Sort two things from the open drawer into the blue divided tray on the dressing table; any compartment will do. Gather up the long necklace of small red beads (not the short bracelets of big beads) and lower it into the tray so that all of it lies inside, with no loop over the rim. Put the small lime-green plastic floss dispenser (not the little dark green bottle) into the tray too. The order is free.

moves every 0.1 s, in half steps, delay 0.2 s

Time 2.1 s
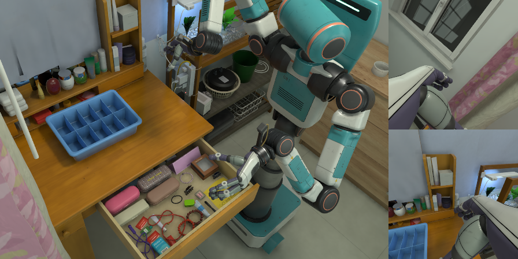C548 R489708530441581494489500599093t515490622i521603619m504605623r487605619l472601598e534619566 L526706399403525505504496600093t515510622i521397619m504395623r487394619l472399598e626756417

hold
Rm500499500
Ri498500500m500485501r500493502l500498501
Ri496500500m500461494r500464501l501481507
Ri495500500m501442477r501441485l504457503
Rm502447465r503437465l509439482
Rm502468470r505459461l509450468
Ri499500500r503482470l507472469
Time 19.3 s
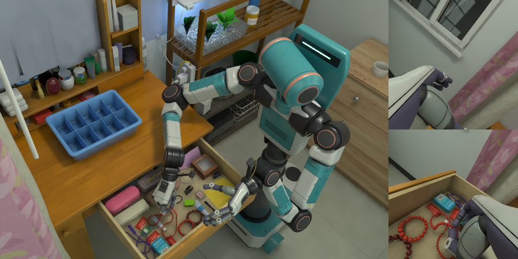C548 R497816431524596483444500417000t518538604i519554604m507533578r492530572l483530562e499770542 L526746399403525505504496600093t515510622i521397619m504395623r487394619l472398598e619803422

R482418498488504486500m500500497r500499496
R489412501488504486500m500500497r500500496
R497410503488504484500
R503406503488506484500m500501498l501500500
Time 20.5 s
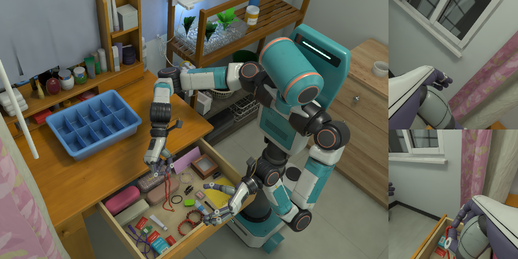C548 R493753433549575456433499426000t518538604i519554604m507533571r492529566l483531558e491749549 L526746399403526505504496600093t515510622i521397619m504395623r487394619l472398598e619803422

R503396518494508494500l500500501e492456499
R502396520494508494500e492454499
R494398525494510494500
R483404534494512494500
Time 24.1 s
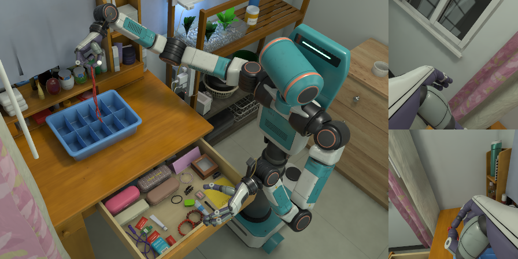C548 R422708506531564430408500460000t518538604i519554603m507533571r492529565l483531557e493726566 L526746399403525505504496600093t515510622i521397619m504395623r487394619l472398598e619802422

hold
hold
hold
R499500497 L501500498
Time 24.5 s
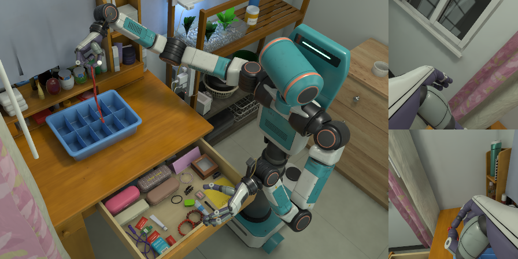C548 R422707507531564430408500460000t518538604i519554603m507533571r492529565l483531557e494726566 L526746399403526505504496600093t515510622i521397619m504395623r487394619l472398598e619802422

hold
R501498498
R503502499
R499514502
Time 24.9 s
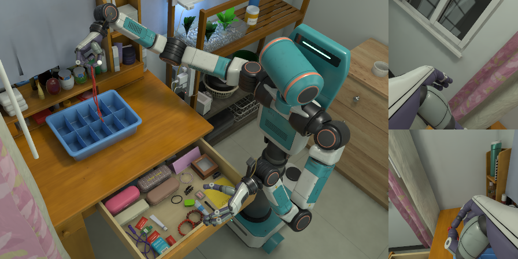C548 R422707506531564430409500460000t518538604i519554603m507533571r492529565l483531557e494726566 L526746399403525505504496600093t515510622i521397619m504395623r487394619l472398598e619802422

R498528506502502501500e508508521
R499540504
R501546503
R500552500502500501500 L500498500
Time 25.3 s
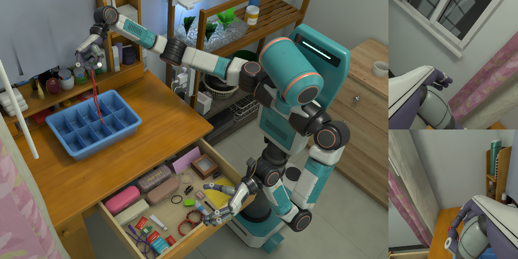C548 R422711506530565430408500460000t518538604i519554603m507533571r492529565l483531557e494727568 L526746399403526505504496600093t515510622i521397619m504395623r487394619l472398598e619803422

R500556500504500501500
R502558501504500501500
R501560503503500503500
R499562502507500504500
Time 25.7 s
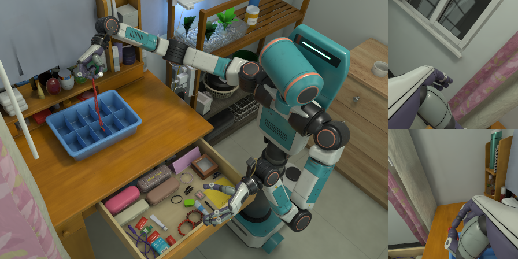C548 R422724507530566431408500460000t518538604i519554603m507533571r492529565l483531557e498733575 L526746399403526505504496600093t515510622i521397619m504395623r487394619l472398598e619803422

R500562500511500504500
R503564499513500504500
R504564501513500506500
R499566502513500506500 L500500500
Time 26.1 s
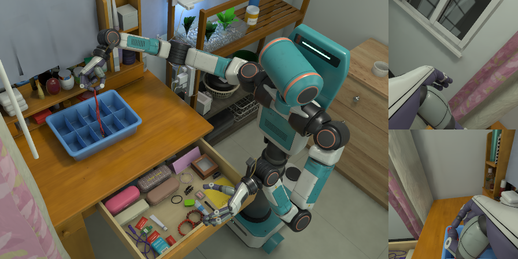C548 R421737507528571435408500460000t518538604i519554603m507533571r492529565l483531557e500736578 L526746399403526505504496600093t515510622i521397619m504395623r487394619l472398598e619803422

R499566502513500506500
R502566501515500507500 L500500500
R502566501515500507500
R500566500517500507500
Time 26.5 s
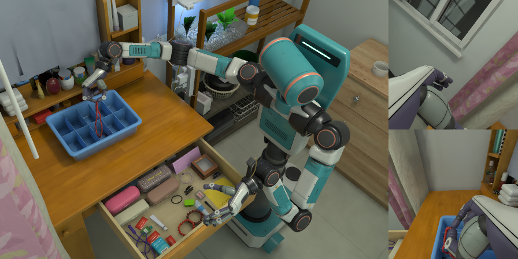C548 R421752507525578442408500460000t518538604i519554603m507533571r492529565l483531557e502738581 L526746399403526505504496600093t515510622i521397619m504395623r487394619l472398598e619803422

R500562500518500508500
R501556498520500509500
R501550498520500509500
R501546498518500508500e502500501
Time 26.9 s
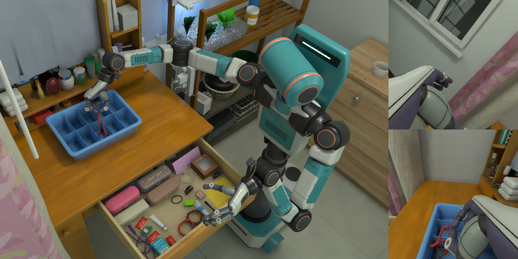C548 R421767508520586453408500460000t518538604i519554603m507533571r492529565l483531557e503740582 L526746399403526505504496600093t515510622i521397619m504395623r487394619l472398598e619803422

R503544499518500508500
R500542500518500508500
R500542500517500507500
R500532500513500506500
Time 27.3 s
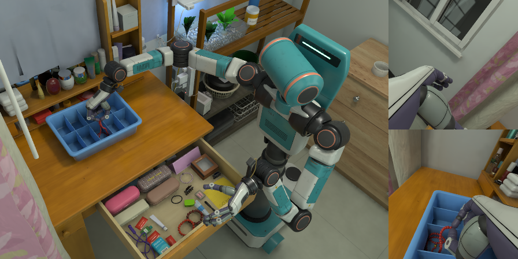C548 R421778508514593466408500460000t518538604i519554603m507533571r492529565l483531557e503740582 L526746399403526505504496600093t515510622i521397619m504395623r487394619l472398598e619803422

R502520501507500504500
R503510499504500501500 L500498500
R500502500502500501500
hold
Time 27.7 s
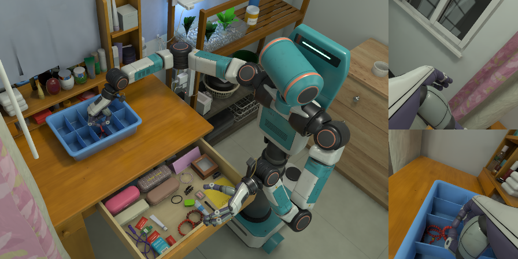C548 R421786508510597476408500460000t518538604i519554603m507533571r492529565l483531557e503742581 L526746399403526505504496600093t515510622i521397619m504395623r487394619l472398598e619803422

R502498501
hold
Rt500504498i501495497r500501499l500500502
R501498503t500501499i500499499m500500504r500500503l501500503
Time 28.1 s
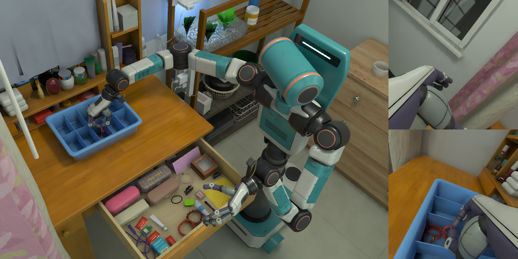C548 R421787508510597476408500460000t518538604i519554603m507533571r492529565l483531557e503742581 L526746399403526505504496600093t515510622i521397619m504395623r487394619l472398598e619803422

Rt500496500i499506501m500501505r499501507l500501508
Rt500492500i498511501m500502508r499502511l499502511 L501500498
Rt500492500i498511501m499503512r499502509l499502510
Ri499507501r500502506
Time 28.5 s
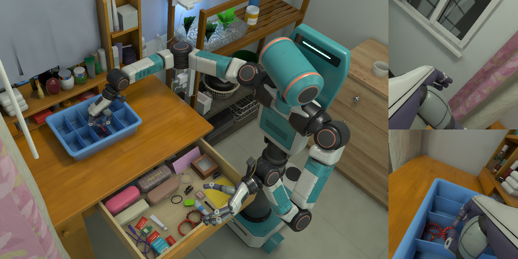C548 R421787509510597476408500460000t517536604i519557604m507533575r492529570l483531561e503742581 L526746399403526505504496600093t515510622i521397619m504395623r487394619l472398598e619803422

Rt500498500l500501504
Rr500500501l500500502
R503494503m500501501
R503482505494500498500
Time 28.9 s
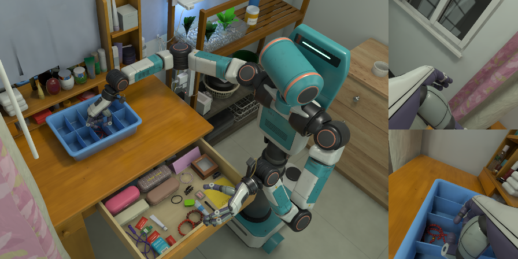C548 R421787508510597476408500460006t517530604i518566605m506536585r492532578l482532569e503742581 L526746399403525505504496600093t515510622i521397619m504395623r487394619l472398598e619803422

R501466504491500495500i500499500
R499450502485500493500
R499440502483500493500
R499450504487500494500
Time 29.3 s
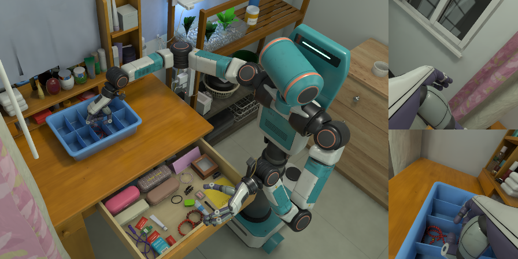C548 R421783508512596473408500460007t517530604i518566605m506536586r491531578l481532570e503741582 L526746399403526505504496600093t515510622i521397619m504395623r487394619l472398598e619803422

R499466502491500495500
R500484500
R500494500498500499500
hold
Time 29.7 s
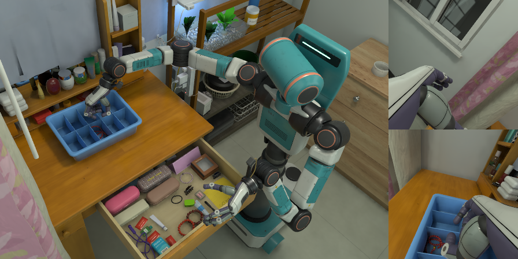C548 R421772508516592463408500460006t517530604i518565605m506537586r491531578l481532570e503740582 L526746399403526505504496600093t515510622i521397619m504395623r487394619l472398598e619803422

hold
Ri500501500
Rt501497505i499505506
Rt501487513i497518514
Rt499472517i497530514
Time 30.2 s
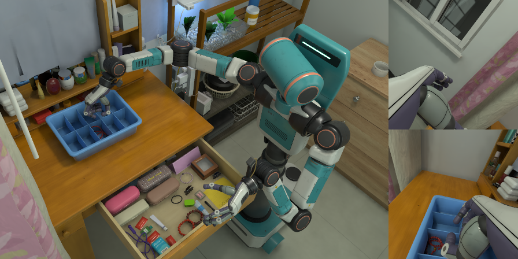C548 R421772508516591463408500460007t517530604i518566605m506537586r491531578l481532570e503740582 L526746399403526505504496600093t515510622i521397619m504395623r487394619l472398598e619803422

Rt499467513i499531507
Rt500473506i501519501
Rt500484501i501510498
hold
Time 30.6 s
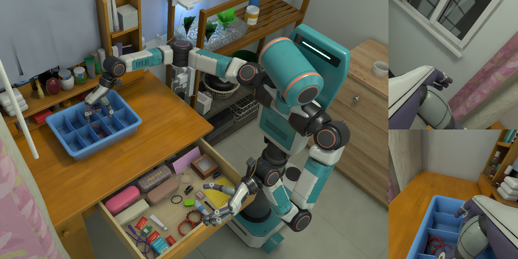C548 R421772508516591463408500460051t517501622i515597620m506537586r491531578l481532570e503740582 L526746399403526505504496600093t515510622i521397619m504395623r487394619l472398598e619803422

Rt497497500
R503500499t498503500i500499500 L500500500
R514496494497496497500t498507500i500496502 L497500501
R528494486494490494500t499511500i499493503
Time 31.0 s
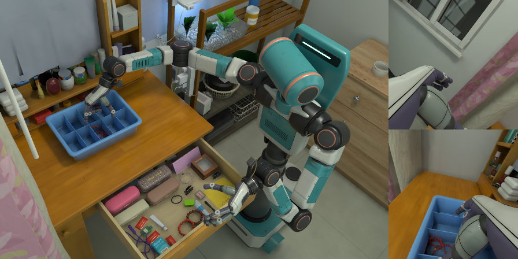C548 R421772508516591463408500460065t516490622i516603618m506537586r491531578l481532570e503740582 L527746399403526505504496600093t515510622i521397619m504395623r487394619l472398598e619803422

R545492472490482493500t499511500i499491503 L500498500
R559490460489476490500t500511500i500492502
R569488455487472487500t500511500i500492502
R573488450483470486500t500510500i500491502
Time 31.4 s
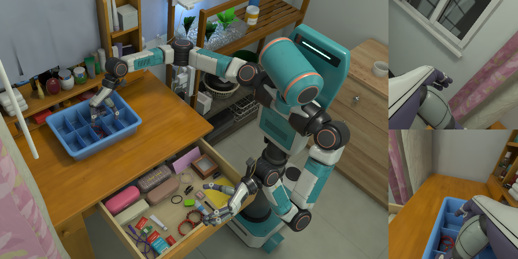C548 R429770503524588460413502451049t515502622i515595621m506537586r491531578l481532570e503739583 L526746399403526505504496600093t515510622i521397619m504395623r487394619l472398598e619803422

R573490450484470484500t500508500i500490501
R573488450484468484500t500506500i500489501e495508490
R575490450485468487500t500504500i500496500
R577494449487470487500t500504500i500496500
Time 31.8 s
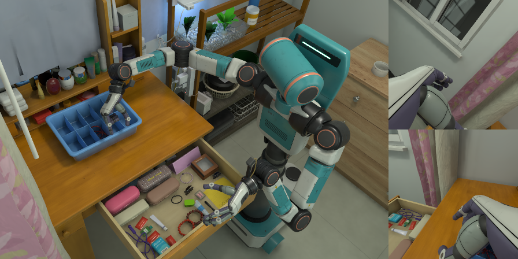C548 R446768492543580458427503432032t515513622i515584623m506537586r491531578l481532570e504741583 L526746399403525505504496600093t515510622i521397619m504395623r487394619l472398598e619803422

R580504446487468487500t500498500i500496500
R581514444489466490500t501510498i501481498m500498497r500499497l501500498
R581526444493466496500t500497500i499498500m500499500r500500499l501500500
R581534444496468499500t500501500m500500501
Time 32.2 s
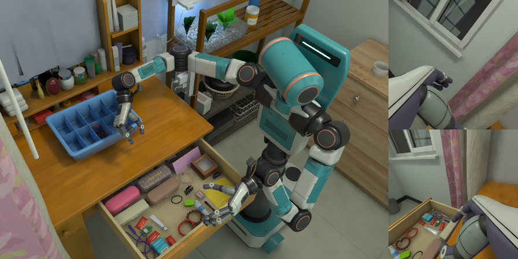C548 R464768480560571463446502416027t515516622i516578623m506537586r491531578l481532570e502745579 L526746399403526505504496600093t515510622i521397619m504395623r487394619l472398598e619803422

R578544445499470502500r500500501
R575552449501470504500i500504500
R575554451500470506500t500501500e493532458
R572556452501472509500
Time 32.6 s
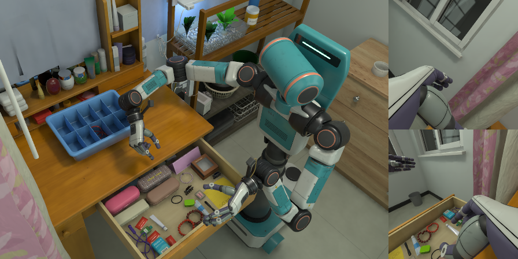C548 R482776468567570477468500405024t515517622i515576623m506536587r492531578l482532570e500753572 L526746399403526505504496600093t515510622i521397619m504395623r487394619l472398598e619803422

R567560454502474513500
R564564458501476517500
R558566462501478521500
R552564468500482525500
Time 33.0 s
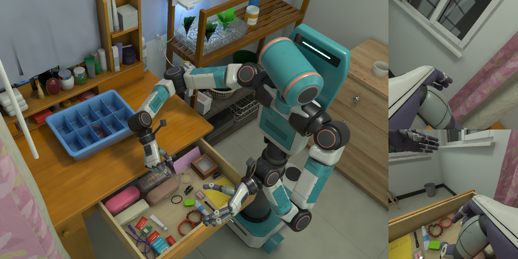C548 R497790458565576493489500401024t515518622i515577623m506536587r492531578l482532570e499761562 L526746399403526505504496600093t515510622i521397619m504395623r487394619l472398598e619802422

R542562474500486525500
R532558479500488525500
R529552482498490525500
R526548485499492523500
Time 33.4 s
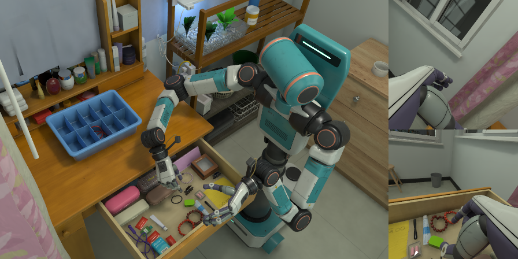C548 R508805452550587501503500400024t515518622i515577623m506536587r492531578l482532570e500767555 L526746399403526505504496600093t515510622i521397619m504395623r487394619l472398598e619802422

R520536490498494518500
R513524494500496513500
R507512498
R502502501499500502500
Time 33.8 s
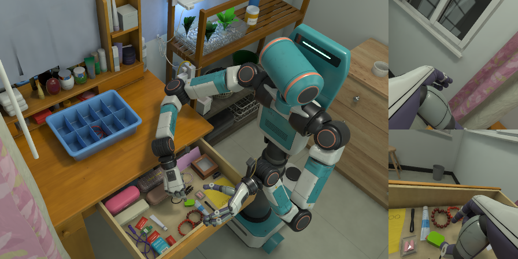C548 R512815449536593503509500400024t515518622i515577623m506536587r492531578l482532570e501771552 L526746399403526505504496600093t515510622i521397619m504395623r487394619l472398598e619802422

hold
hold
R508512501
R517526499
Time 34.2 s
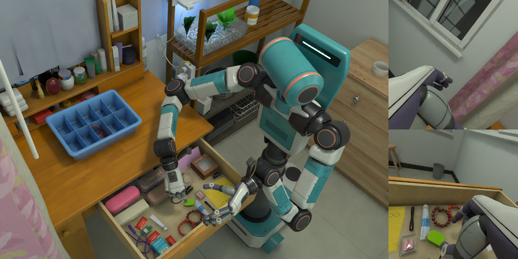C548 R512816449534594503509500400024t515518622i515577623m506536587r492531578l482532570e501771552 L526746399403525505504496600093t515510622i521397619m504395623r487394619l472398598e619802422

R523538499e506512500
R523544499
R517546499
R510544501
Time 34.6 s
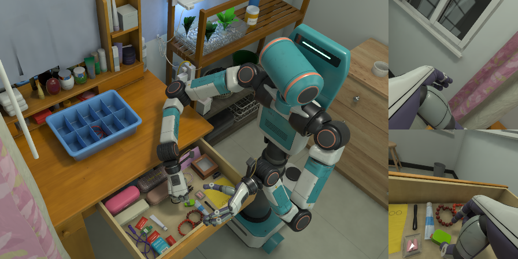C548 R516822449534594503510500400024t515518622i515577623m506536587r492531578l482532570e502773552 L526746399403526505504496600093t515510622i521397619m504395623r487394619l472398598e619803422

R504536501
R502528501
R500514500
R500504500
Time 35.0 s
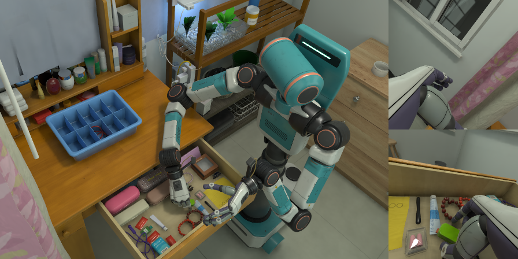C548 R518831449534594503509500400024t515518622i515577623m506536587r492531578l482532570e505777551 L526746399403526505504496600093t515510622i521397619m504395623r487394619l472398598e619803422

hold
Ri499501500
Rt500502500i500499500
Rt500505500i500496500
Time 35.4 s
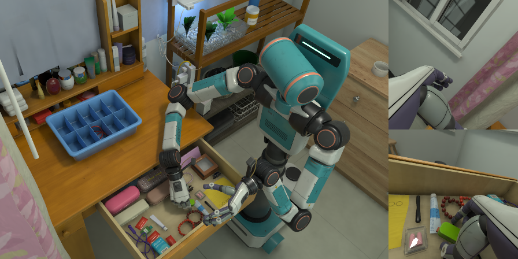C548 R518832449534594503509500400023t515518622i516576623m506536587r492531578l482532570e505778551 L526746399403525505504496600093t515510622i521397619m504395623r487394619l472398598e619803422

hold
Rt500504500i500496500
R500498500t500504500i500497500
Rt500504500i500496500 L500500500
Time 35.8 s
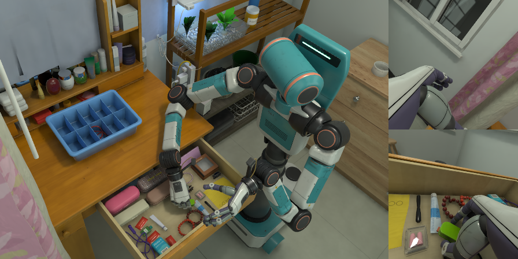C548 R518833449534594503510500400018t515522622i516573623m506536587r492531578l482532570e505778551 L527746399403526505504496600093t515510622i521397619m504395623r487394619l472398598e619803422

Rt499504500i499496500 L499500502
Rt500504500i500496500
Rt500505500i500495500
Rt500502500i500497500
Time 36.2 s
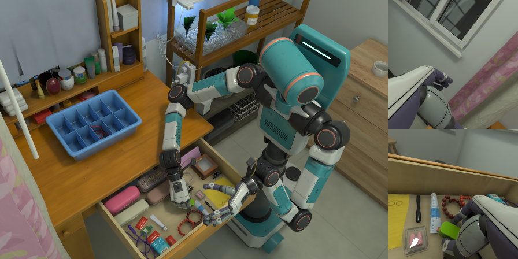C548 R518833449534594503509500400011t515526622i515568623m506536587r492531578l482532570e505778551 L526746399403525505504496600093t515510622i521397619m504395623r487394619l472398598e619803422

Rt500505498i500494499m500500499r500500499
Rt501511496i502489498m500498496r500499496l501500497 L503498499
Rt501516495i502484497l502499496
Rm500498496r500499496
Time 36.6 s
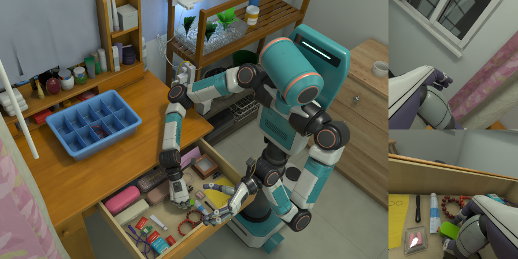C548 R518833449534594503509500400010t515527622i515567623m506536587r492531578l482532570e505778551 L526746399403526505504496600093t515510622i521397619m504395623r487394619l472398598e619803422

R500498500m500498496r500499496l502499496
Rt502515495m500498496r500499496l501499496
Rm501499496r500499496
R500496500m501499496r500499496l501499496
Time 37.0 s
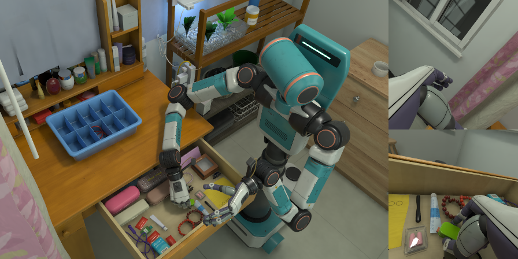C548 R518833449534594503509500400007t515527622i515565623m506534581r492530574l483531565e505778551 L526746399403525505504496600093t515510622i521397619m504395623r487394619l472398598e619803422

R500482500i502487497m500499496r500499496l501500497
R500464500m500499496r500499496
R496448499499502497500m500499496r500499496l500501498
R492436499497506495500
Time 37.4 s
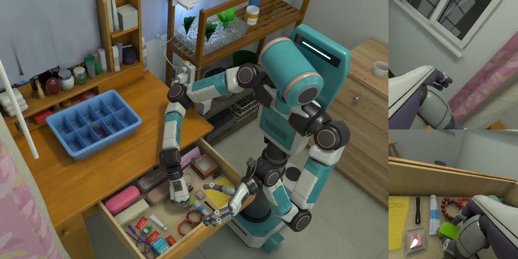C548 R518829448534594503509500400006t515528622i515565623m507532576r492528569l484530560e504776551 L526746399403525505504496600093t515510622i521397619m504395623r487394619l472398598e619803422

R486430498497512491500m500500496r500500496l500501499
R480432496497518489500l500501499
R477436493496520486500
R475438492497522484500m500500498r500500497
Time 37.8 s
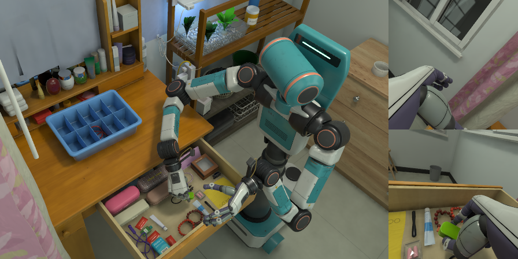C548 R516816448539592499502498400006t515528622i515565623m507532573r492528566l483531558e503773553 L526746399403525505504496600093t515510622i521397619m504395623r487394619l472398598e619803422

R475440492497524484500
R475442494496524486500
R477442495494524486500e491478514
R477440495495524484500
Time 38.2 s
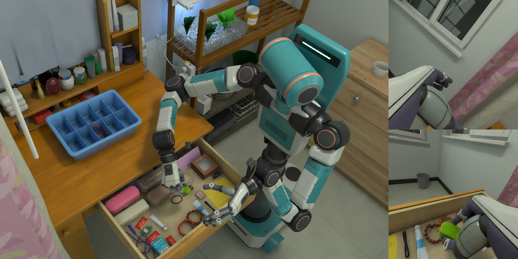C548 R510802445548587489484496401006t515528622i515565623m507532570r492528564l483531557e501769555 L526746399403526505504496600093t515510622i521397619m504395623r487394619l472398598e619803422

R473440493495524484500
R471440491495526484500
R473438493495528484500
R470438497495528484500
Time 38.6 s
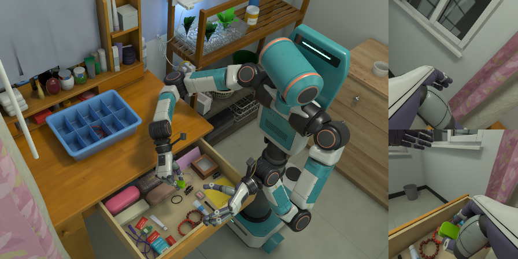C548 R504789444555580475465495406006t515528622i515565623m507532570r492528564l483531557e500765558 L526746399403526505504496600093t515510622i521397619m504395623r487394619l472398598e618803422

R468444502496530486500
R465450510497532489500
R463456518499534491500
R459462523498534493500
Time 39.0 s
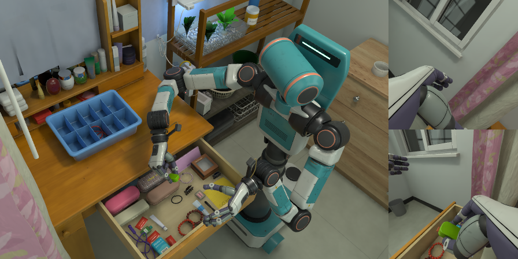C548 R497775443556573460444497417006t515528622i515565623m507532570r492528564l483531557e498761561 L526746399403525505504496600093t515510622i521397619m504395623r487394619l472398598e618803422

R458470526500534494500
R459476531501536496500
R459484535503536499500
R459490537504536499500
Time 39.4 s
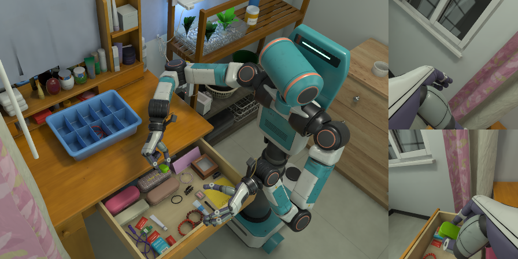C548 R488768448547570446424501435006t515528622i515565623m507532570r492528564l483531557e499755568 L526746399403525505504496600093t515510622i521397619m504395623r487394619l472398598e618803422

R456492538504536499500
R458494539504536501500
R460494540506536502500
R460494540506536502500
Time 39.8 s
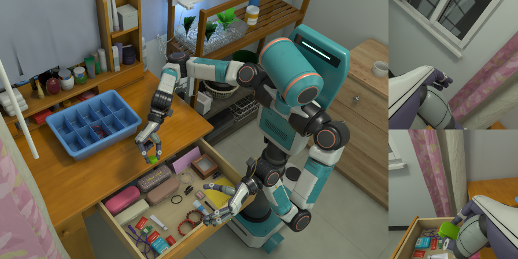C548 R477765456531571437409503458006t515528622i515565623m507532570r492528564l483531557e501750575 L526746399403525505504496600093t515510622i521397619m504395623r487394619l472398598e618803422

R460496540506536502500
R460496540506536502500
R458494539506538502500e501488504
R456496538506536502500
